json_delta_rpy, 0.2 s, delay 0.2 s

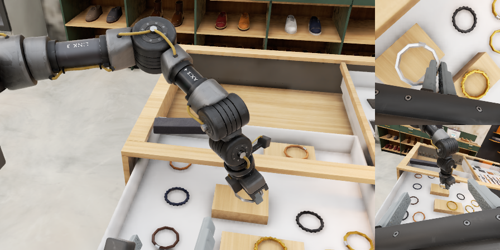R 555 -50 365, 4 98 -21, 90 6 44, 106. L 689 320 98, 35 21 -91, 57 -82 4, 6. Camera 643 -382 788, -15 81 -56, 98 18 -1

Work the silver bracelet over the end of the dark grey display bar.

{"right": {"position": {"x": 3.5, "y": 20.0, "z": -15.1}, "rotation": {"roll": -1.3, "pitch": -3.4, "yaw": -7.8}}, "left": {"position": {"x": -3.7, "y": -22.9, "z": 26.9}, "rotation": {"roll": -7.0, "pitch": 2.6, "yaw": 7.7}, "grip": 0.00}}
